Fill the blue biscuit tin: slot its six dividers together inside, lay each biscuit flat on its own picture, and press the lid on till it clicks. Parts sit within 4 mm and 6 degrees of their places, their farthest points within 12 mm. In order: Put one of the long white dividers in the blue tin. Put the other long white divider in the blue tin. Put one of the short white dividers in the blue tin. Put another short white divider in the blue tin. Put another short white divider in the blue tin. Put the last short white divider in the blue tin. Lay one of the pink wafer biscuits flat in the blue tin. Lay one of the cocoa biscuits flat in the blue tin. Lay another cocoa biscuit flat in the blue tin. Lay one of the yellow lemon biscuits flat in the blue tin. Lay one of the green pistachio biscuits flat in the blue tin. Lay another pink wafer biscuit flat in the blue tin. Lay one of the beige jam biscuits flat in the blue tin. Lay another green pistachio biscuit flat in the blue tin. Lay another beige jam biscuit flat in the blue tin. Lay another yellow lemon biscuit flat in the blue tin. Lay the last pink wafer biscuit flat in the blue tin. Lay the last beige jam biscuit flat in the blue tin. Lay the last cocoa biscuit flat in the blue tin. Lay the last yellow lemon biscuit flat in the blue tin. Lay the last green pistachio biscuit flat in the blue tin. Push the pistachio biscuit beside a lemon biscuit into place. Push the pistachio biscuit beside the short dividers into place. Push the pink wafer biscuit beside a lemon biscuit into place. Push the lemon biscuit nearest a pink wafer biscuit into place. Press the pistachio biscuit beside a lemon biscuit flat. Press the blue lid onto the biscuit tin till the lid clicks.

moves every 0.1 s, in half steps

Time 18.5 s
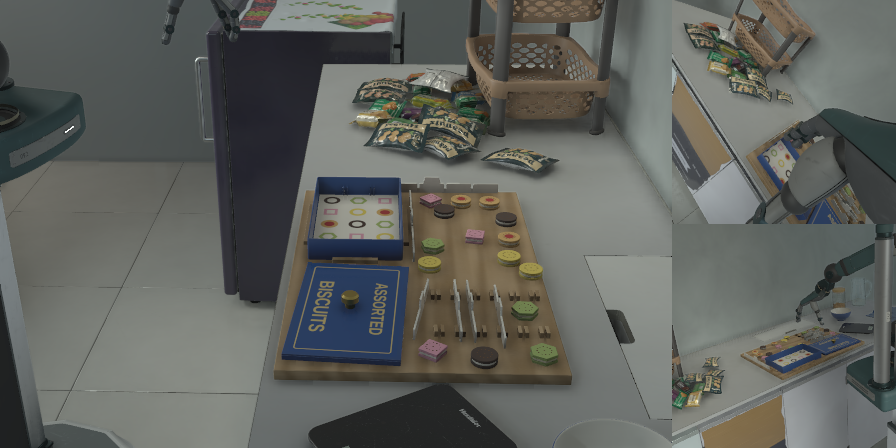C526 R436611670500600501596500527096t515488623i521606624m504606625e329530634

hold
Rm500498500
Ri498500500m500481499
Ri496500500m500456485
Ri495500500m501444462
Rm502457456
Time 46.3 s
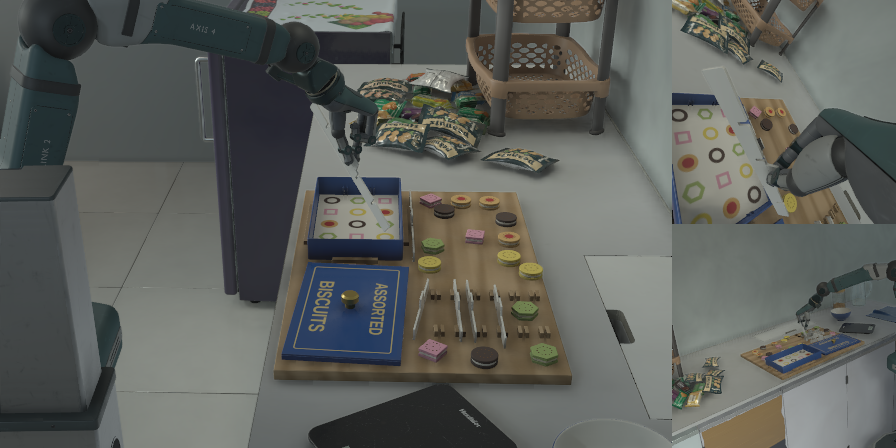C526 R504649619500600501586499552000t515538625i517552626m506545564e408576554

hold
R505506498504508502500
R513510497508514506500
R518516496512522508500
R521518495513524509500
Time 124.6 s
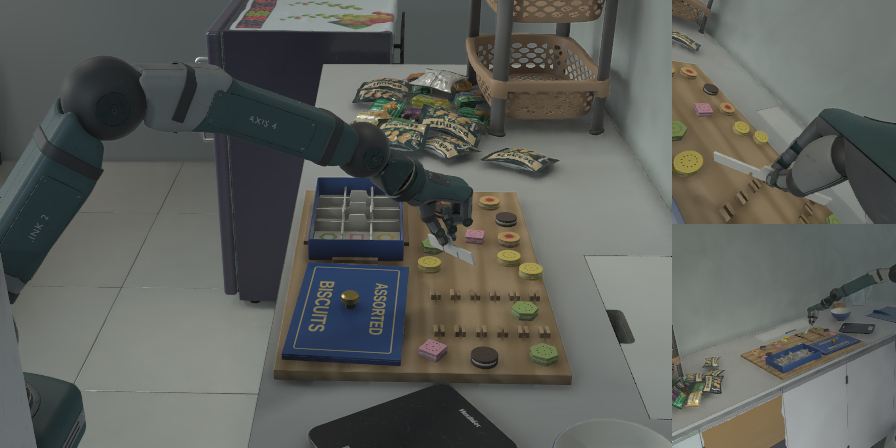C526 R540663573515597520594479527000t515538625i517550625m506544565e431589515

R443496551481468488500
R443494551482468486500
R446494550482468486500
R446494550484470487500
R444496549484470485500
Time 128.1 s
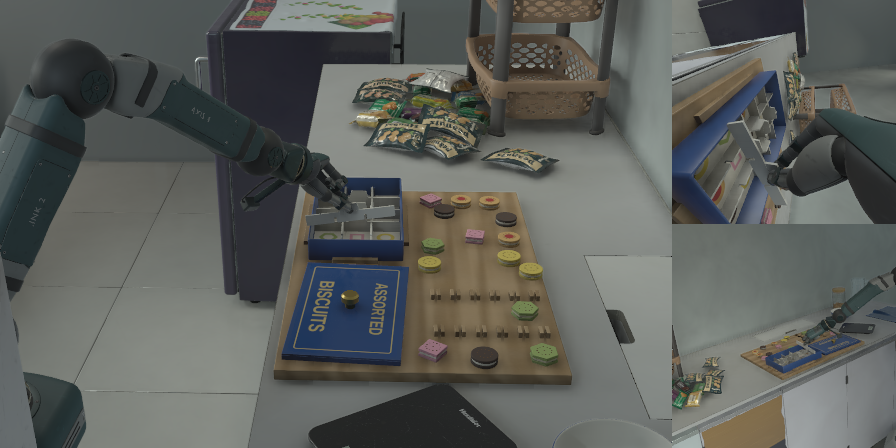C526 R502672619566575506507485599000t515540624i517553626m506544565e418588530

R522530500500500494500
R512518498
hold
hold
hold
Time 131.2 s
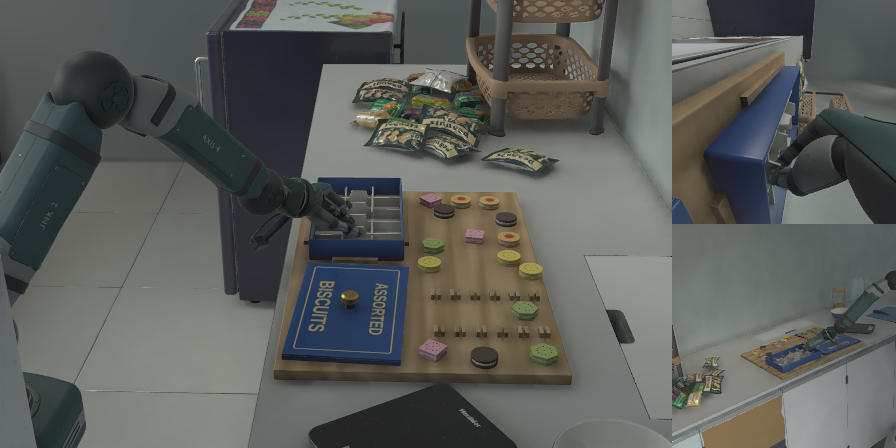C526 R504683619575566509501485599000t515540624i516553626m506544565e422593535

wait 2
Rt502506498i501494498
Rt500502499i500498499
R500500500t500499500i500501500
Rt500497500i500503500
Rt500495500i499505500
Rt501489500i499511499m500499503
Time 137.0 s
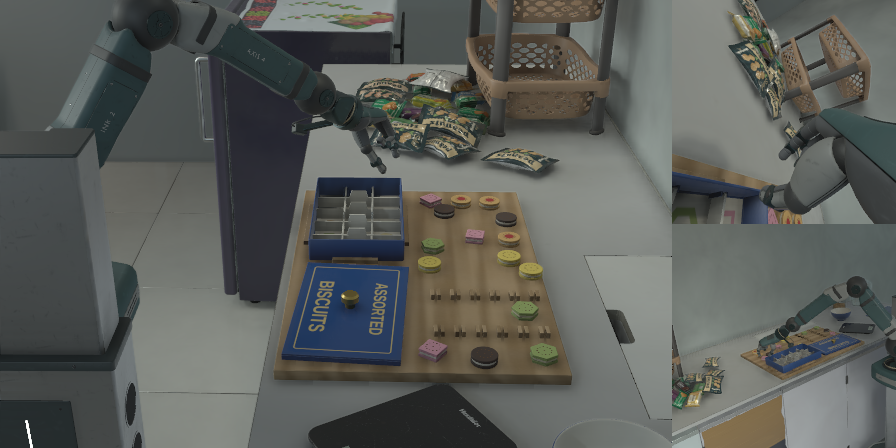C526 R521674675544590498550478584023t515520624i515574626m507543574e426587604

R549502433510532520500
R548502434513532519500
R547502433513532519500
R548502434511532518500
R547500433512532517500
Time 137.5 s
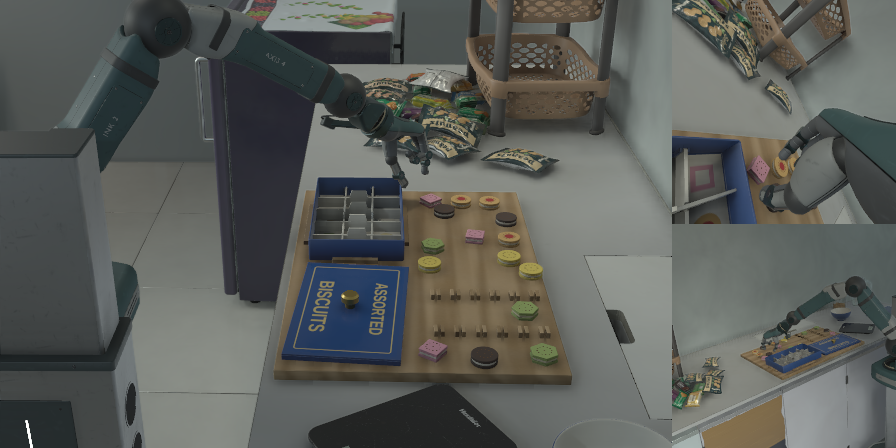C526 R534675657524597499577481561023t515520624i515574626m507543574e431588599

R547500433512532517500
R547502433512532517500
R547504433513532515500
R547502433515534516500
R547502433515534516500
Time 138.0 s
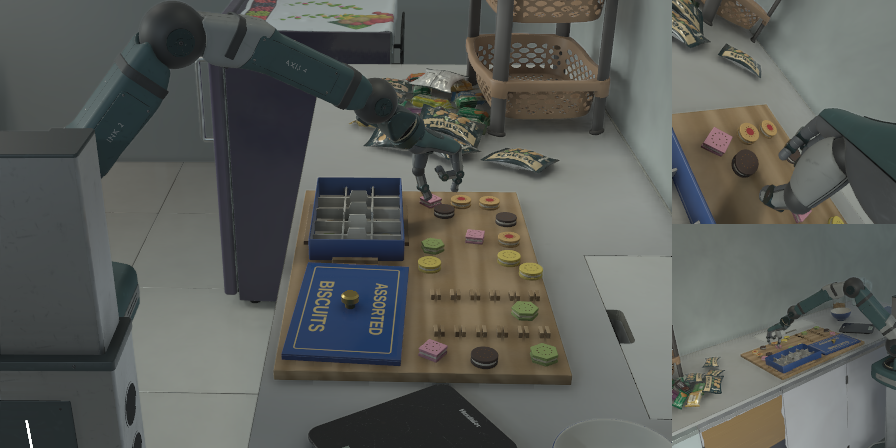C526 R545675641510599506593488534023t515520624i515574626m507543574e438591595

R547502433513534515500
R545502433513532515500
R544502434512532512500
R540502439512530512500
R532502451509524509500
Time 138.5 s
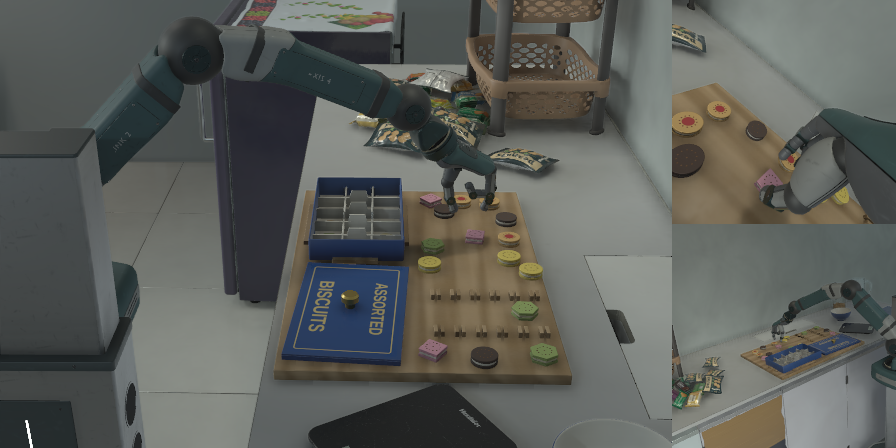C526 R556676625501599516600498505023t515520624i515574626m507543574e445596591

R523502465506516505500
R511500481503508504500
R504500491
hold
hold
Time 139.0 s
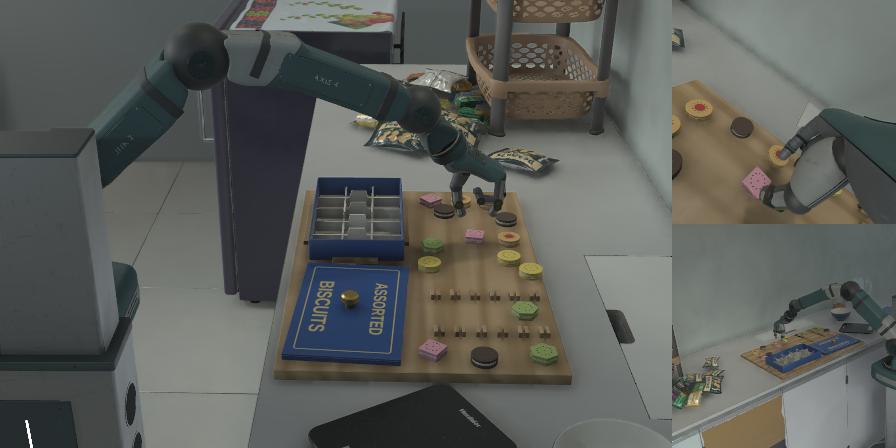C526 R558676622500598518600500500023t515520624i515574626m507543574e447598589

R500516504503502499500
R498530508504504500500
R498542508504504500500
R500540504
R499536502
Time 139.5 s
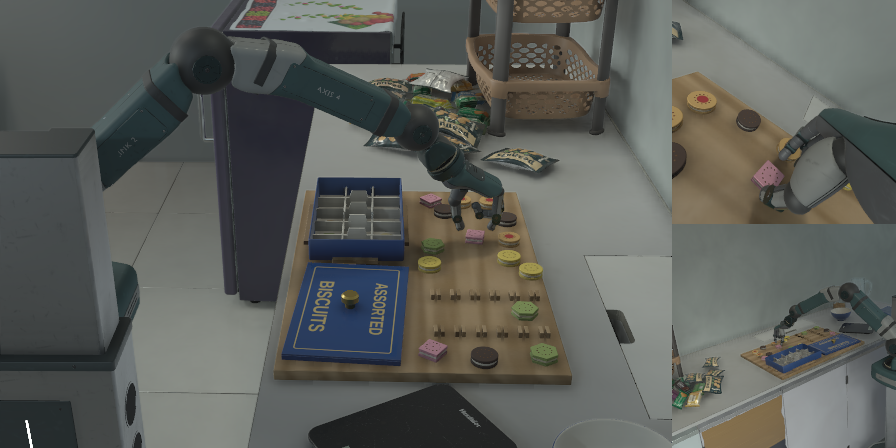C526 R558684624500598521600500498023t515520624i515574626m507543574e449600590

R499530502
R500516500
hold
hold
R500500500t500507500i500493500
Rt500503500i500496500
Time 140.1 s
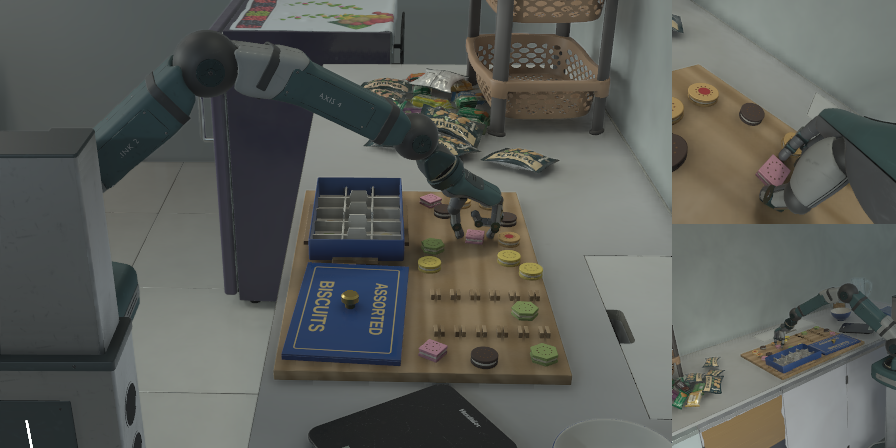C526 R558687624500598521600500498022t515521624i515573626m507543574e450601590

Rt500504499i500496499m500500499
Rt500505500i500493500m500501500
Rt500508500i500494500
Rt500501500i500498500
R500500500502502501500m500500498
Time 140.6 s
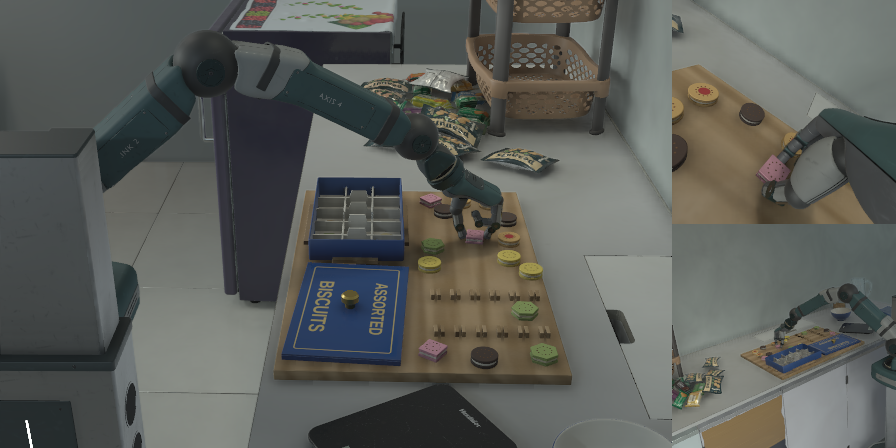C526 R558687624500598521600500498015t515526625i515568626m507544574e450601590

R500500500504506500500t501500499i501498499
R499500497510512498500t501506499i501494499m500500497
R497500496517520497500
R497502496521526497500i500495499m500500498
R497502496524528496500
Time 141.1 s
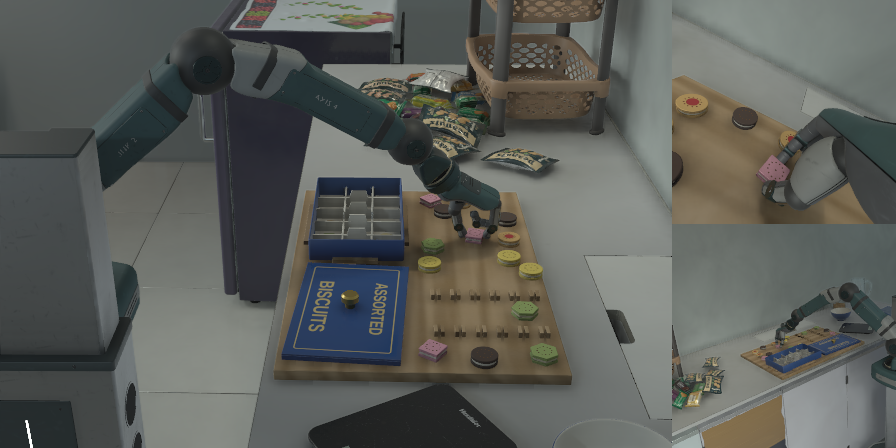C526 R557687624505595531599500484014t515526624i515567626m507544571e449599590

R495502496525528494500
R495502496528526493500
R495498496526524492500
R497470496519518493500
R495438502511508496500
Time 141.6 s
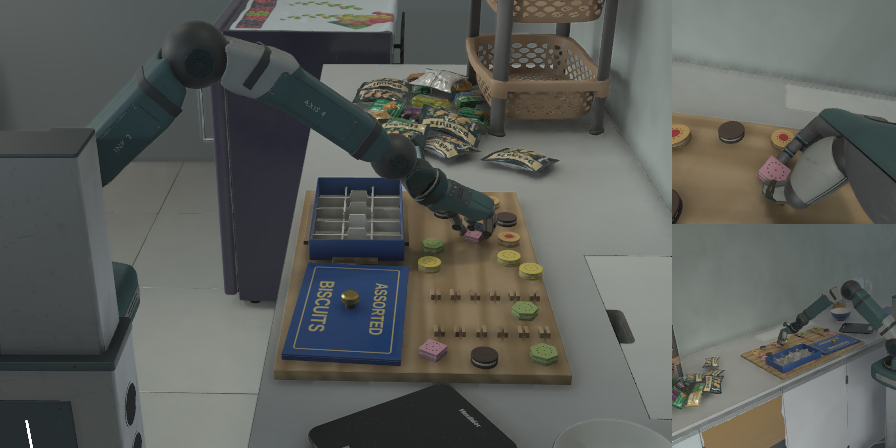C526 R557685623519585548593500463013t515527624i515566625m507544570e446596588

R479424521503496495500
R460434543496488494500
R441462565493480492500
R429486577492474489500
R424498582491472487500
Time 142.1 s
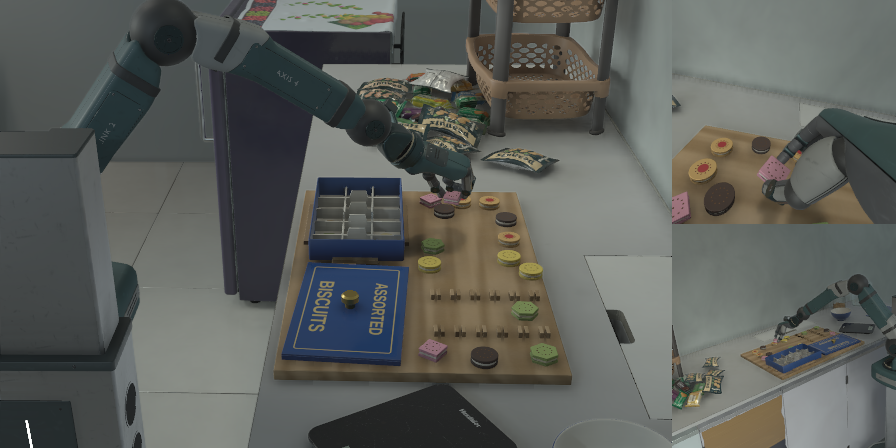C526 R548672633519585549596494472013t515527624i515566625m507544570e435588590

R423498583493472488500
R421500584493472488500
R420500586493472488500
R423500583493472488500
R431502576494474489500
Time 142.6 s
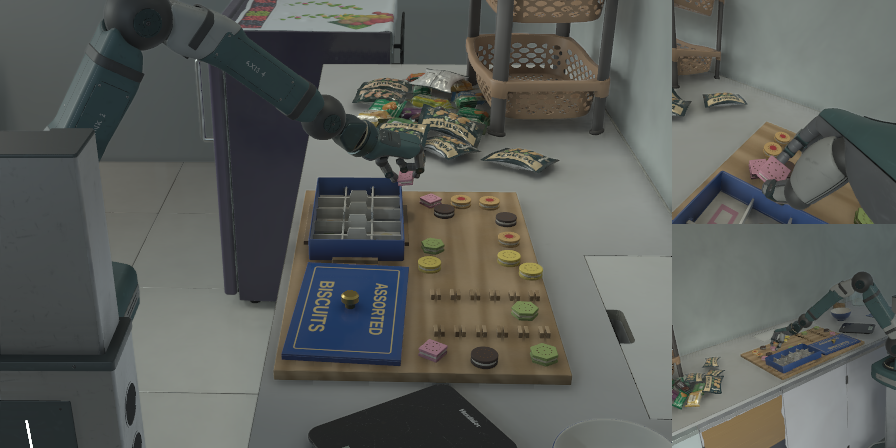C526 R528672653518587547598481498013t515527624i515566625m507544570e425583594

R449512558495482491500
R468520536498488495500
R485516517
hold
hold
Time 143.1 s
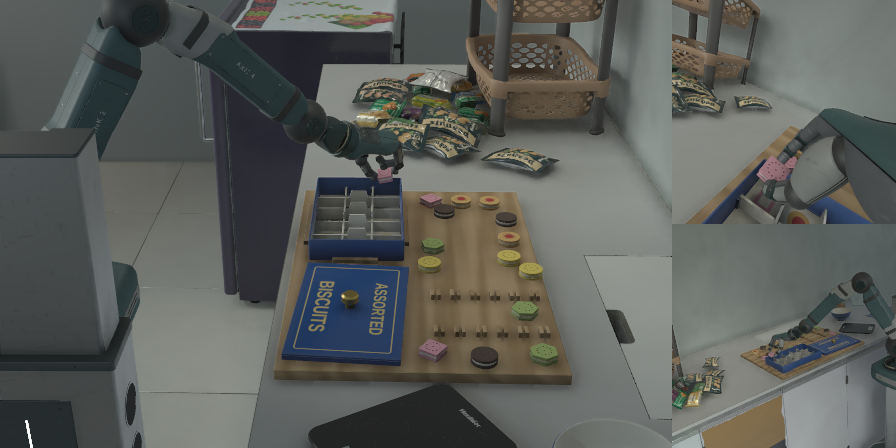C526 R519675663517587547596476510013t515527624i515566625m507544570e424583596

hold
R500510500497498501500
R502522501496498500500
R502528501
R502524501
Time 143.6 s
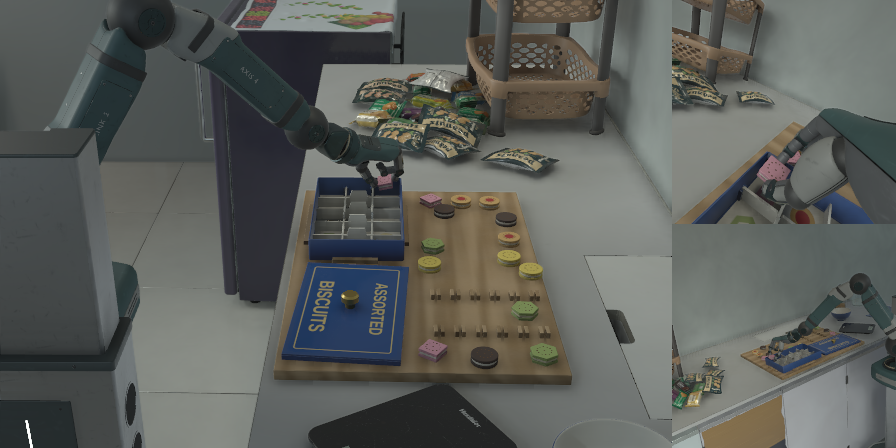C526 R519680663516588545596476512013t515527624i515566625m507544570e426585598

R500514500
R498506499
hold
hold
Rt499502500i500497500
Rt500501500i500499500
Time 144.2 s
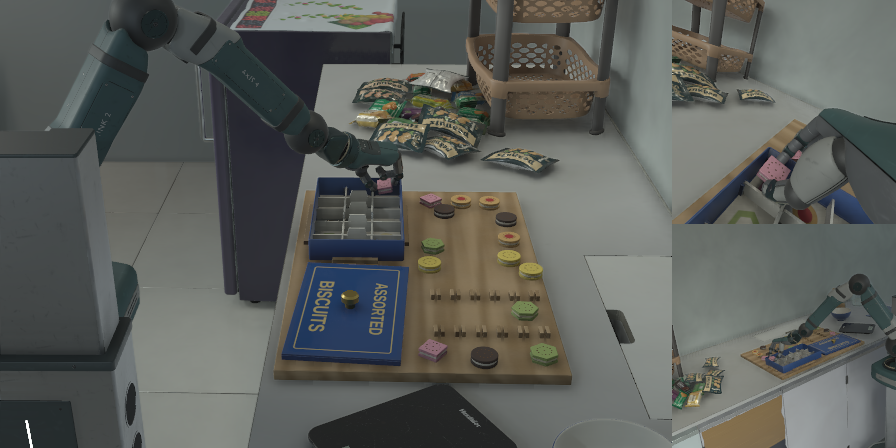C526 R519681663516588545596476512013t515527624i515566625m507544570e427585598

Rt500499500i500501500
Rt500497500i500503500
Rt500496500i500504500
hold
Ri500503500m500500502
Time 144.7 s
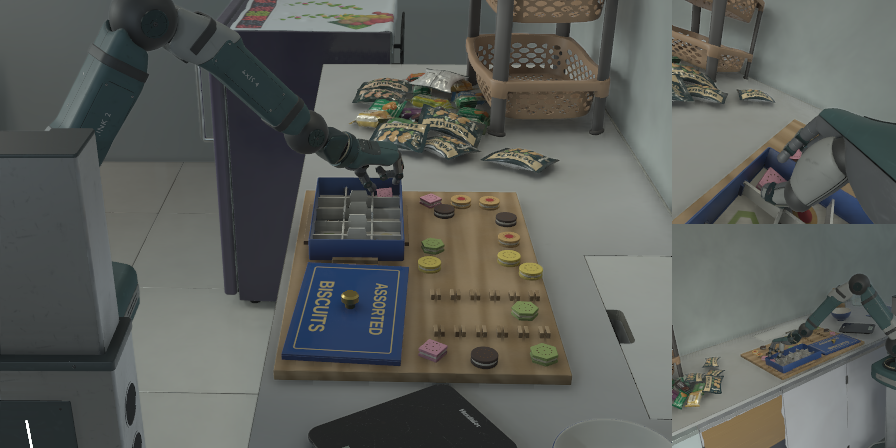C526 R519681663516588545596476512019t514523624i515570626m507544570e427585598

Rt501499500
hold
Rm499500502
R502496501t500501500i500498500
R502480501498500499500m500500502
R505464498496498500500
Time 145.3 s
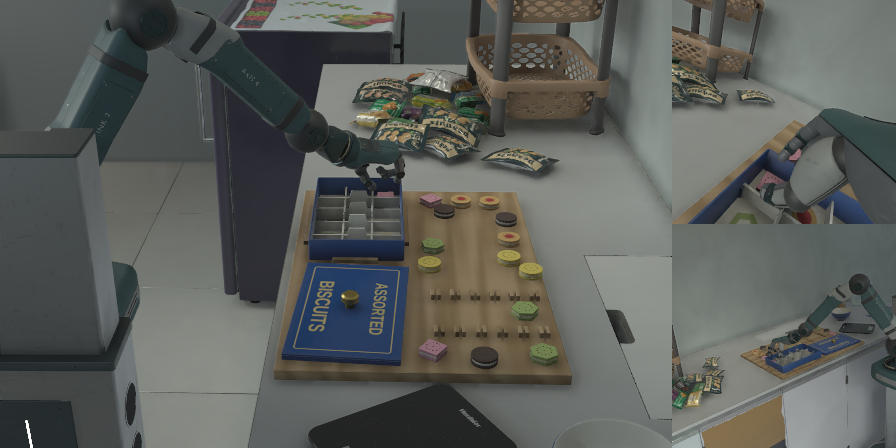C526 R519680663516588545596476512020t515522624i515571626m506544573e426585598

R525466490486496502500t500501500
R547480480476492504500t500495500i500505500
R563494474469490505500t500494500i500507500
R566500471468488507500t500494500
R566502471468486507500
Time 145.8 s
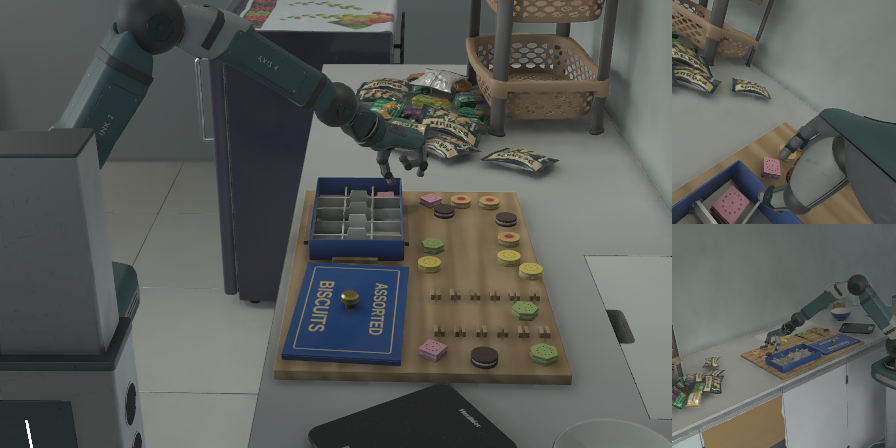C526 R529675659511595529596482521025t515519624i515575626m507544574e431587597

R565502471469486510500
R562502472472486509500
R558502474476486509500
R544504481481488507500
R531502486487492505500
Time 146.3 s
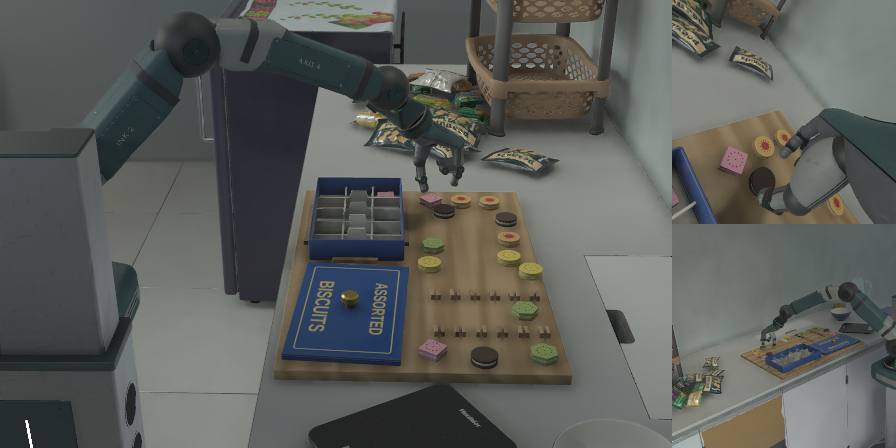C526 R545676651500600504593498537028t515517624i515577626m507544574e443597600

R515500492
R506500496498498499500
hold
R500498500500500500500
hold
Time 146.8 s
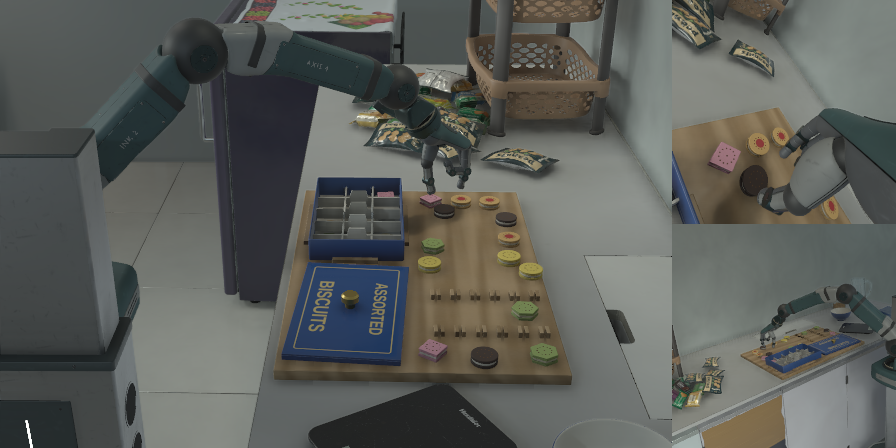C526 R547676650500600501592500539028t515517624i515577626m507544574e445599600

hold
R499514502
R498530504
R498542504
R498546504
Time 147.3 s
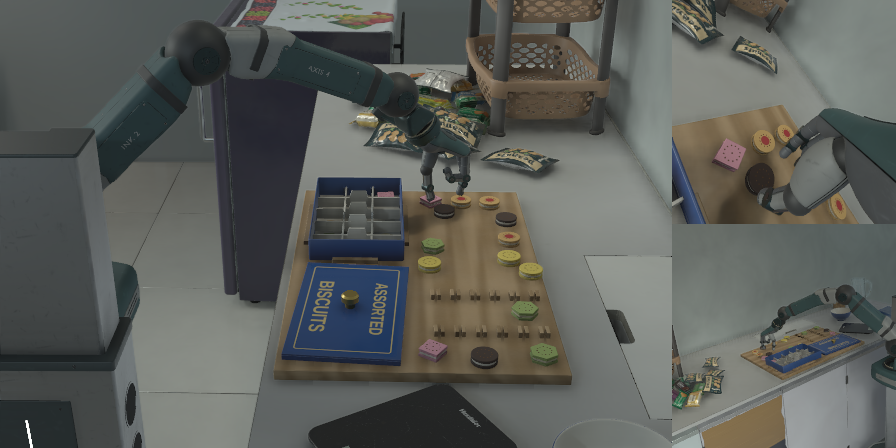C526 R547681650499600501592500539028t515517624i515577626m507544574e446600601

R499540502
R500528500
R500514500
hold
hold
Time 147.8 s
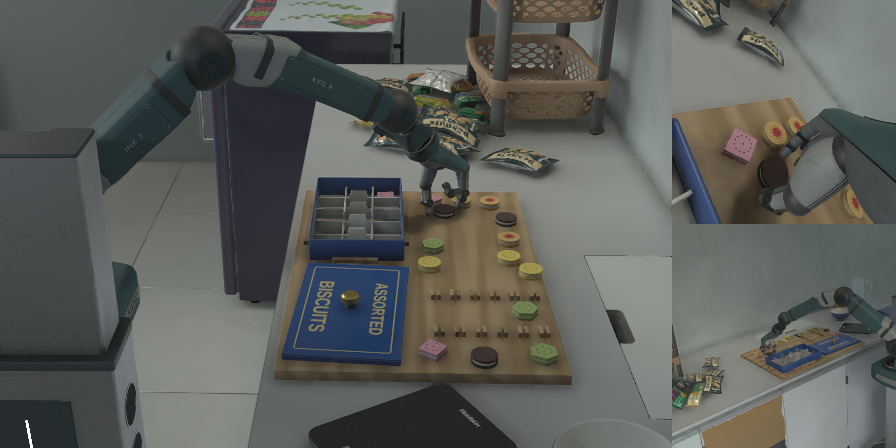C526 R547687650499600501592500539028t515517624i515577626m507544574e447602601

Rt500507500i500493500
Rt500513500i500487500
Rt500513500i500486500
Rt500501499i500497499
R498498499t501502499i501496498m500500499
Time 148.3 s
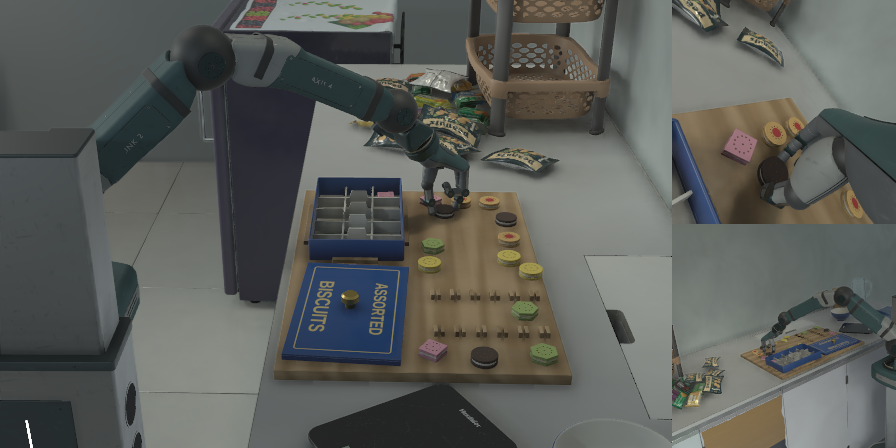C526 R547687651499600501592500539020t515522625i515570626m507544574e447602601

R500478500m500500498
R497454501m500500497
R482430505500498500500t500503499
R464424510499496502500
R434446518499492502500
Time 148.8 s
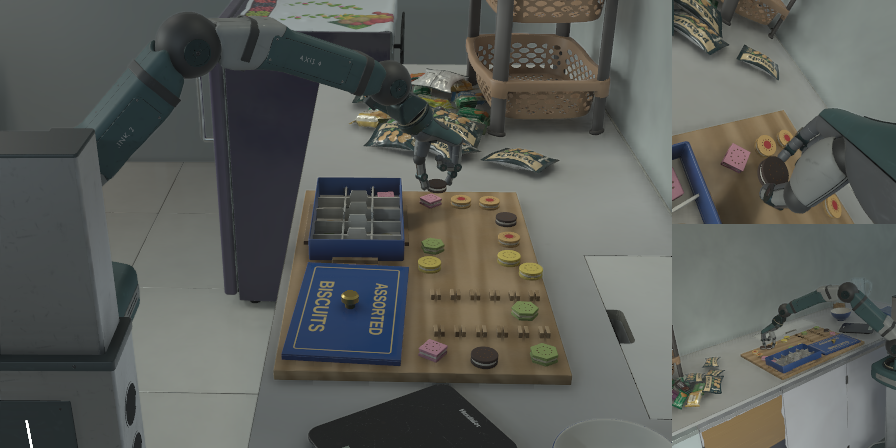C526 R542673652499600501591500541020t515522624i515570625m507544571e442596600

R409478526498488504500
R394496532498486504500
R393498531497486505500
R394500532497484505500
R394500534497484505500
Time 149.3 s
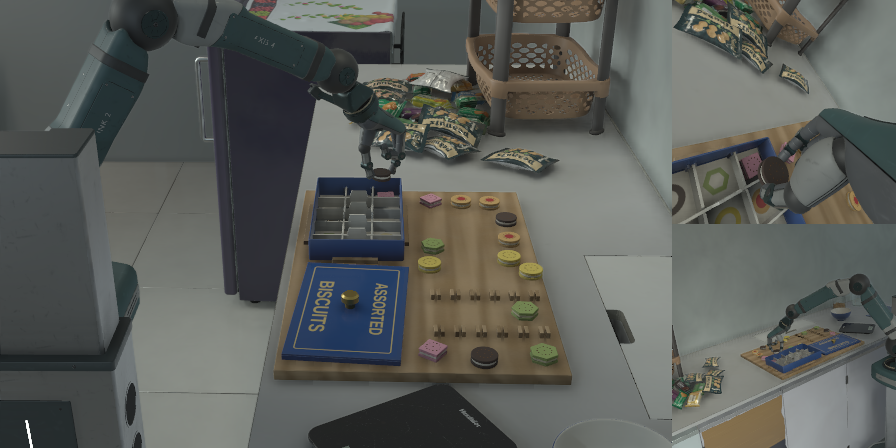C526 R515672659496600499585504552019t515522624i515569625m507544571e427585598

R394500534497484505500
R397502531498484504500
R419518526498486504500
R447534519498490504500
R474538512
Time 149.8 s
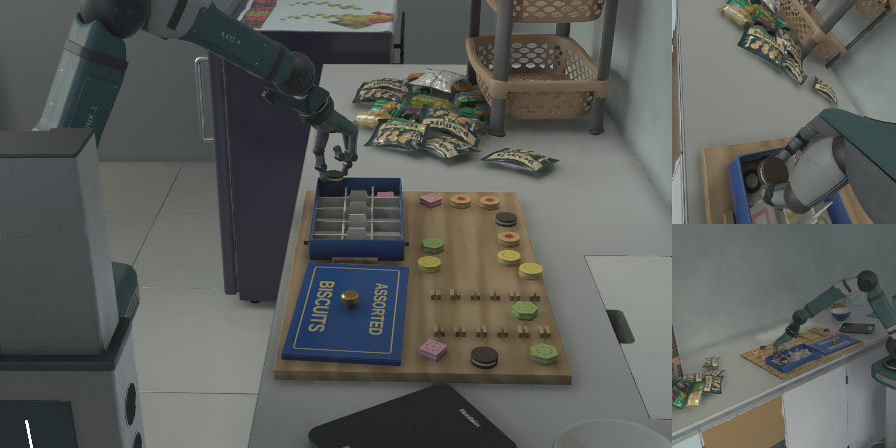C526 R496675665494600497579506561019t515522624i515569625m507544571e417581597

R490534507
R496520503
hold
R500500500
hold
Ri500499500m500500499
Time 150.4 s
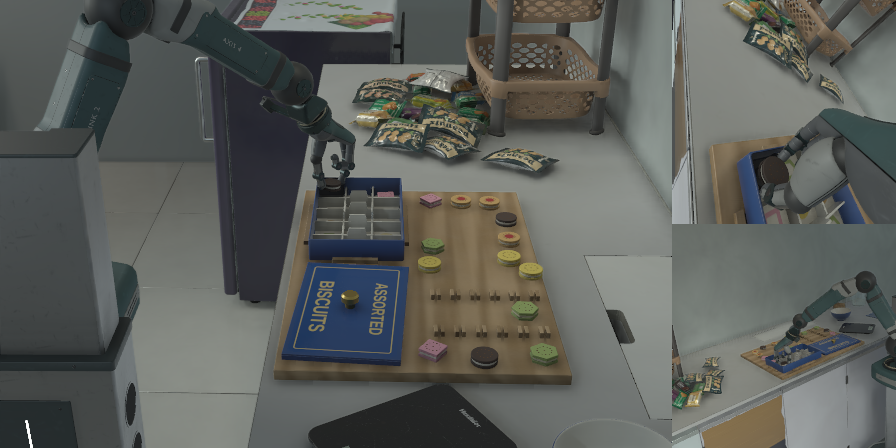C526 R495680665494600496579507561019t515522624i515569625m507544571e418581598

Rt500501500
Rt500499500i500501500m500500501
Rt500496500i500503500m500500501
hold
Rt500497500
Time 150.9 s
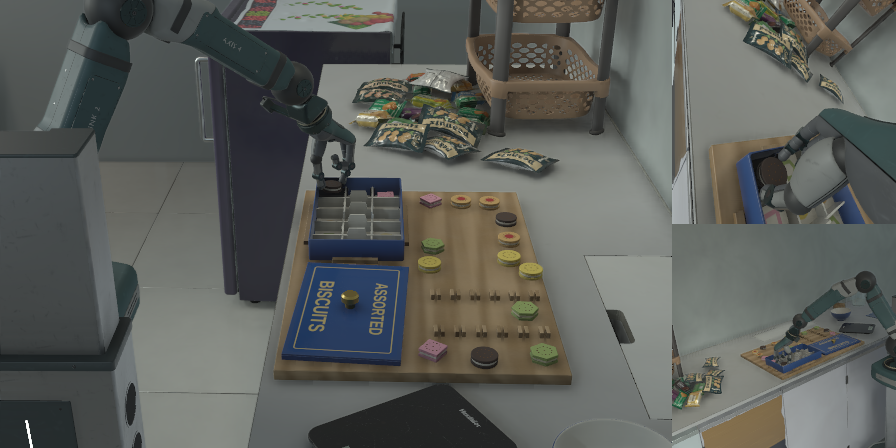C526 R495680665494600497579507561022t515520624i515572625m507544571e418581598

hold
hold
R501496498t500501500i500499500
R503480495
R506464483500502500500t500502500i500499500m500500501
R519468449499508497500t500501500i500501500m500500502
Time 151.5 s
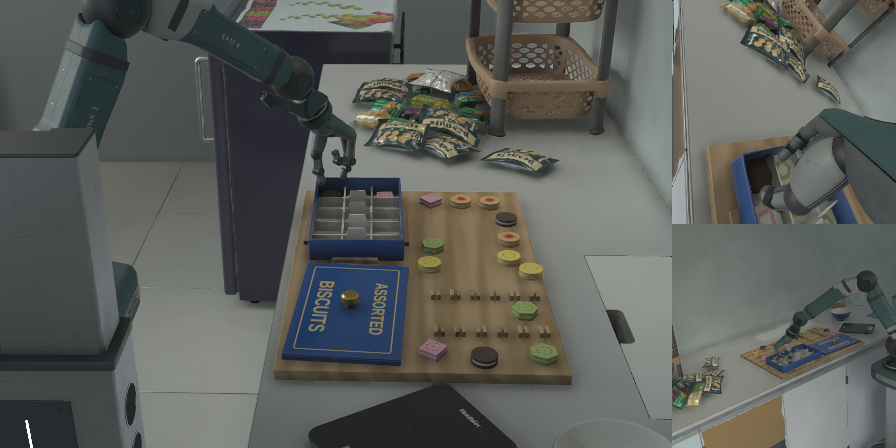C526 R495676664494600496579507561022t515520624i515572625m507544571e416580597

R535484417499512497500t500497500i500505500
R541496398497516496500m499500502
R543500394497518496500
R544502392497518496500
R545502391495518496500t501499501m500500501
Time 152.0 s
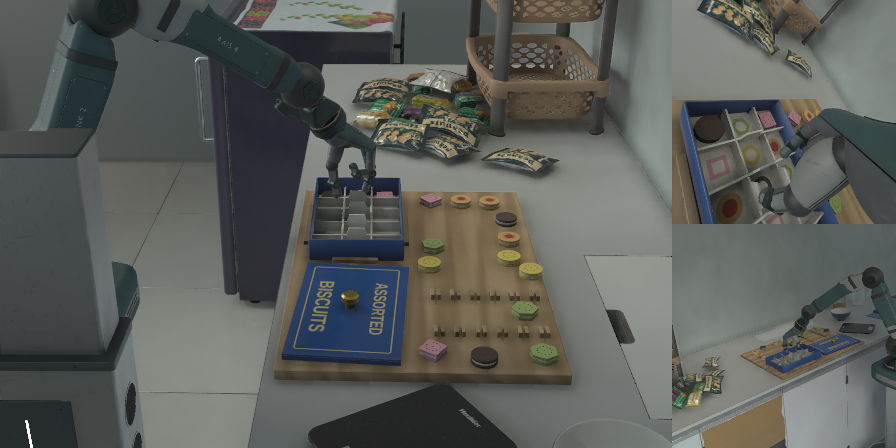C526 R505675640496600496587505549027t515518624i515577625m506544574e415578589

R545500391495518496500
R545502391495518496500
R545502389495518496500
R545502389495518496500
R544500388495518497500
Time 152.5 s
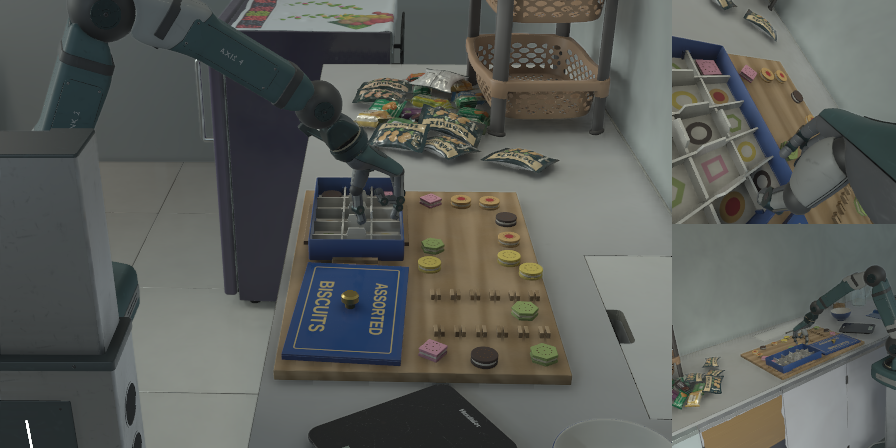C526 R516675613499600493594503534028t515517625i515577625m506544574e416578583

R544502388495518497500
R545502389495516497500
R545500391495516496500
R543500390495516496500
R543502390495516497500
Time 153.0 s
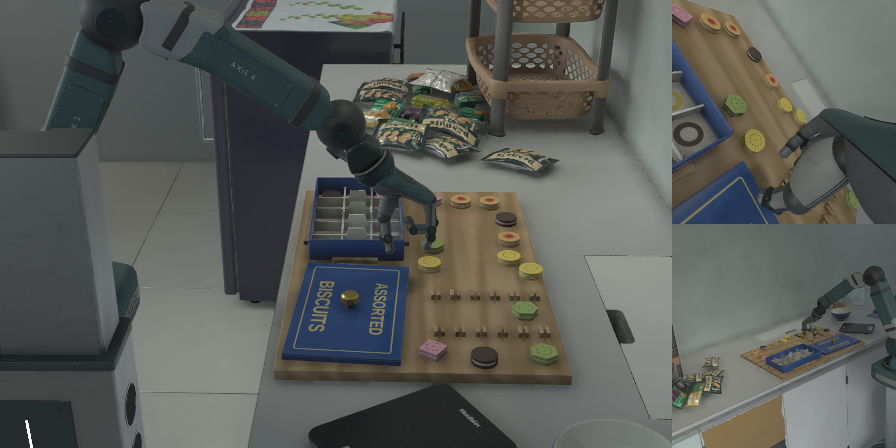C526 R526675589500600490598502521028t515517625i515577625m506544574e422580577

R544502388495514497500
R543502390495514497500
R541502389495514497500
R542500392495512497500
R543500390495512497500
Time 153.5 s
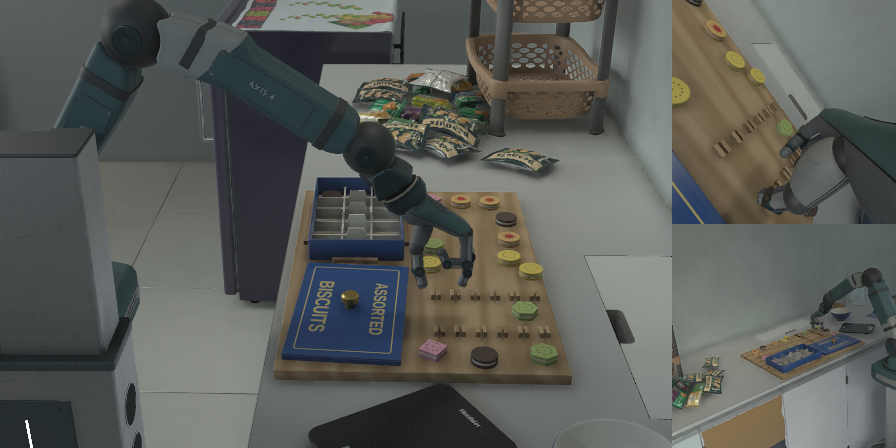C526 R538676558500599485600501507028t515517625i515577625m506544574e431584570

R542502392495512497500
R540502395495510497500
R537502402495508497500
R529500423496506498500
R519500445496506498500
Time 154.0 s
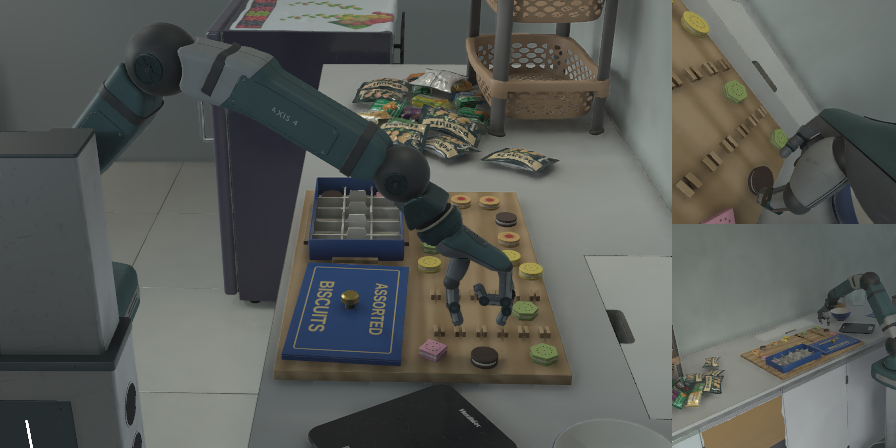C526 R548676534499598482600501498028t515517625i515577625m506544574e440591561

R509500471
hold
R501500498
hold
R500502500
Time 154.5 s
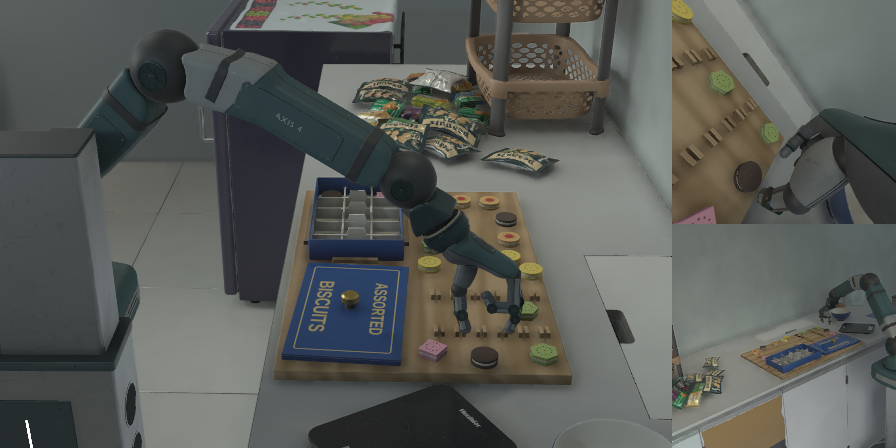C526 R550676530500598481600500497028t515517625i515577625m506544574e441593560

R499514502
R498528504
R499540502
R499544502
R499538502
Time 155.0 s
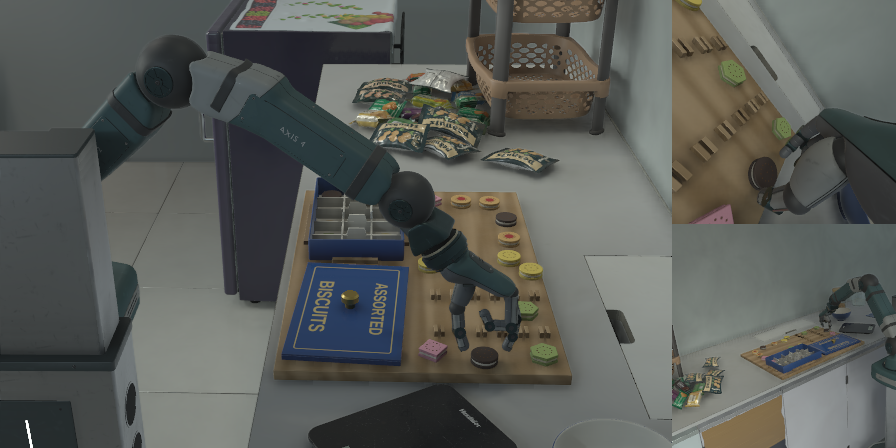C526 R549685530500598481600500497028t515517625i515577625m506544574e443594559

R501528503500500500500
R499514502
hold
R500500500
Rt500507500i500494500
Rt500513500i500488500
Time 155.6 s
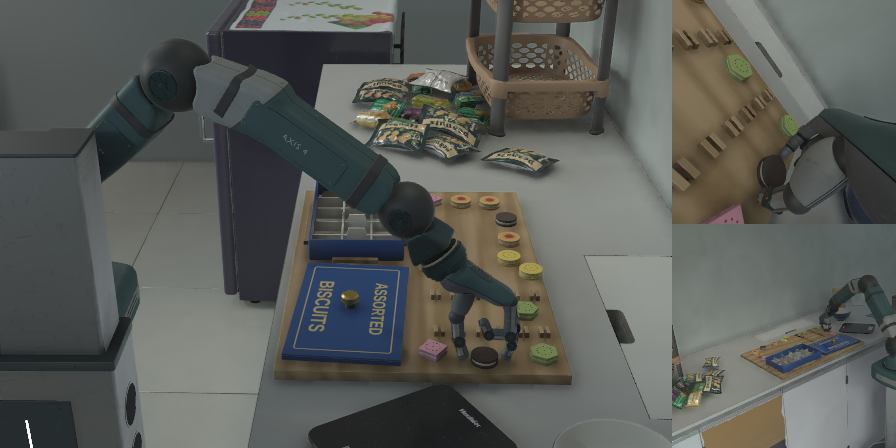C526 R549687530500598481600500497027t515518625i515576625m506544574e444596559

Rt500513500i500488500
Rt500503500i500496500
R500496500t500502499m500500498
R500476500t500502498m500500497
R498450504500498500500i500498499m500500497
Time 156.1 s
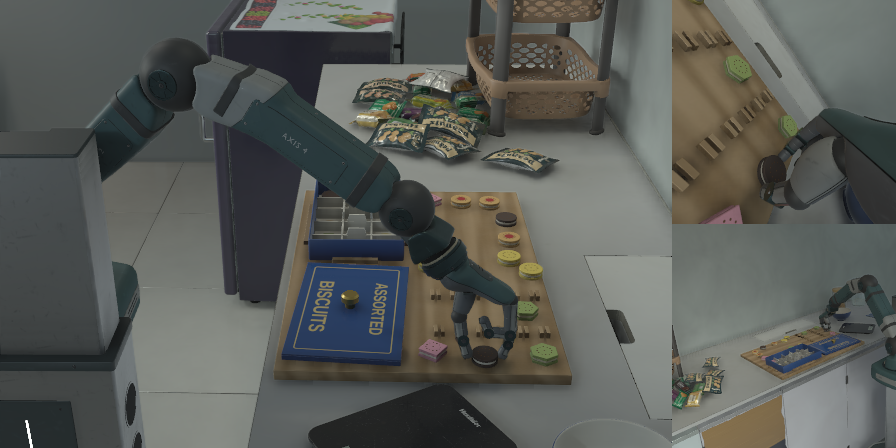C526 R549686531500598481600500497020t515523625i515571626m506544573e444595559

R491428520500496500500m500500497
R482424543500494500500
R470450574500488500500
R461480597499484502500
R458498608499482502500
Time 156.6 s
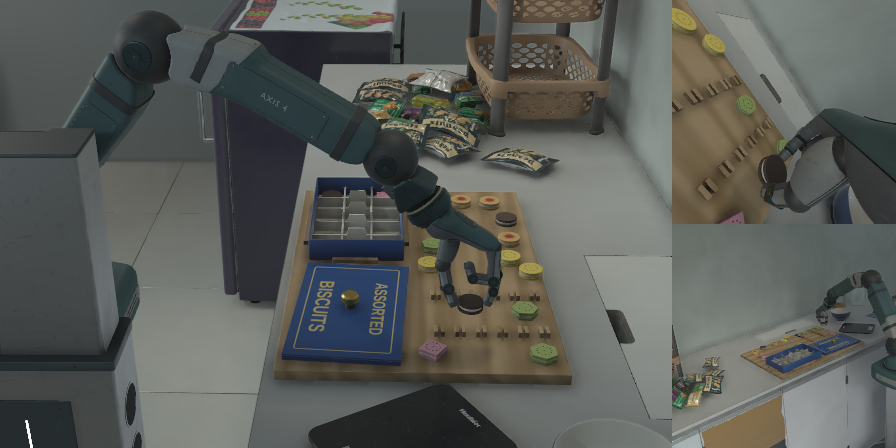C526 R545672541501598480600500504019t515523624i515572625m506544570e434587566

R457500610500482500500
R456500612500482500500
R456500614502480501500t500503500i500497500
R458500613501480503500
R458500613500478500500
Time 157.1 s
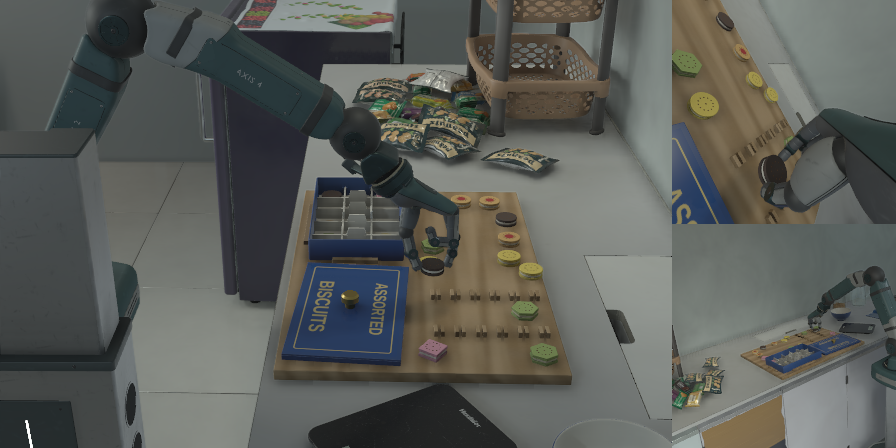C526 R533672572505598481597500523019t515524624i515571626m506544570e424580574

R456500614500478500500i501496499
R455500616502476501500
R456500614501476503500
R458500613502476501500
R457500615500476500500
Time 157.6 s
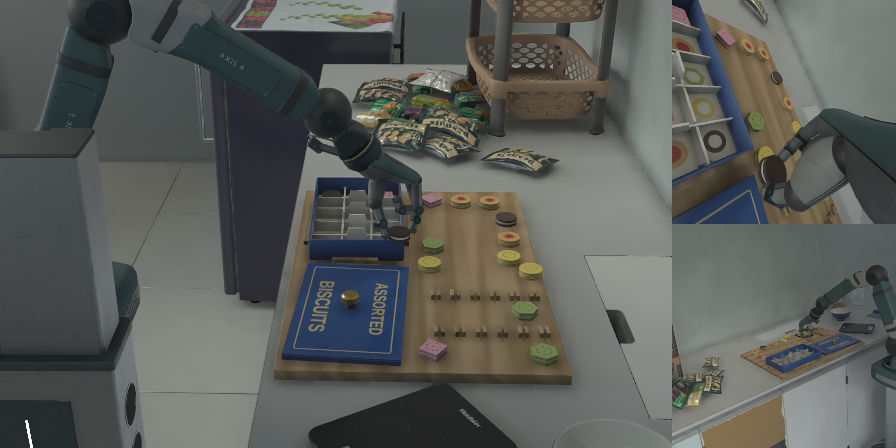C526 R522672600508598482591500542019t515523624i515570625m506544570e416577580

R455500616500474500500t501504500
R456500614500474500500
R456502614502476501500
R456502614502476501500
R457506606502476501500
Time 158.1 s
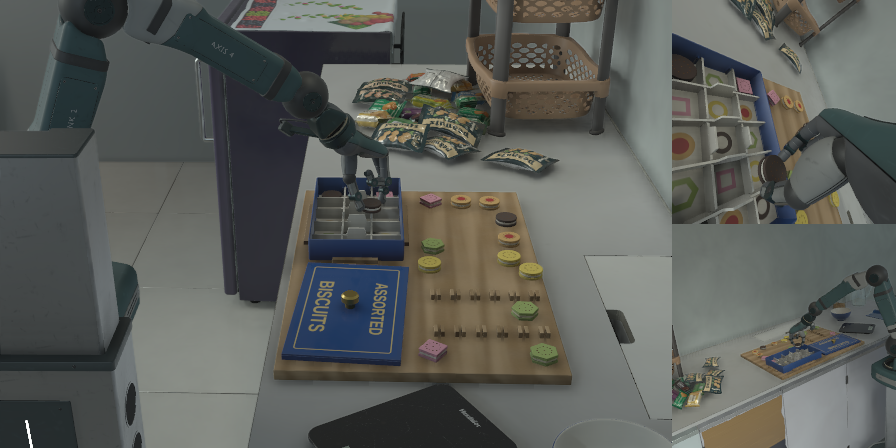C526 R511672628513598484579500561018t516524625i516570625m506544570e413577585

R468522578500482500500
R481538546
R492542521502496501500
R498536510
R498522504
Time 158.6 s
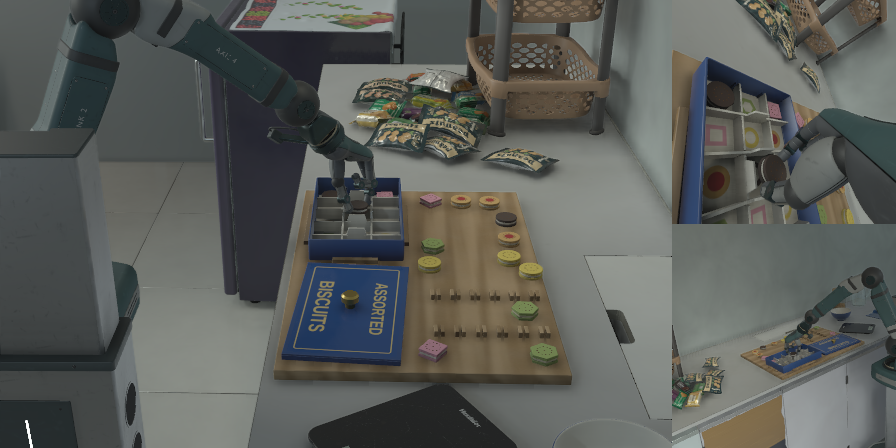C526 R506680639514598485573500568018t516524625i516570625m506544570e416579589

hold
hold
hold
Rt500501500i500499500
Rt501500500i500500501
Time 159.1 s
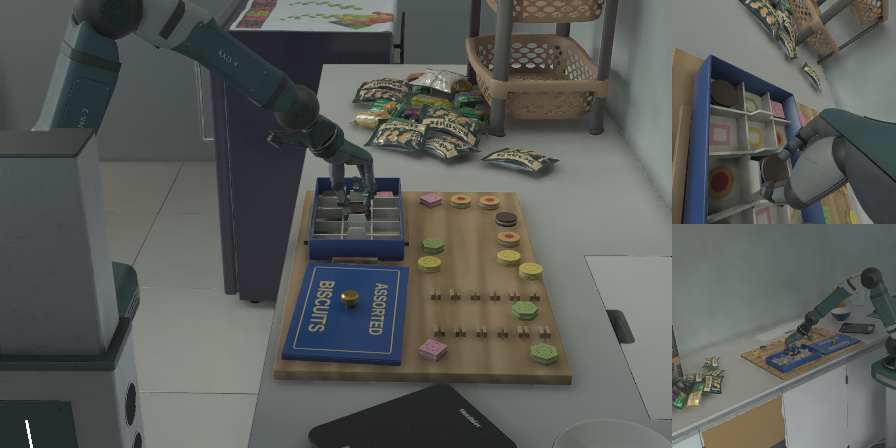C526 R506681639514598485573500568018t516524625i516570625m506544570e416579590

Rt500498500i500502500
Rt500496500i500504500
R500500500500500500500t500495500i500504500
Ri500504500
hold
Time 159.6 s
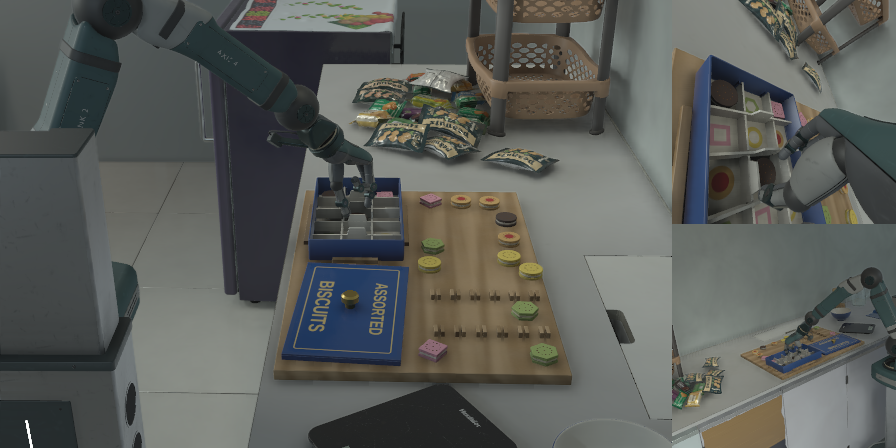C526 R506681639514598485573500568024t516520625i516574626m506544570e416579590

hold
Rt500499500i500499500m500500502
Rm500500503
R501488498t499502500i499497500m500500504
R502466496
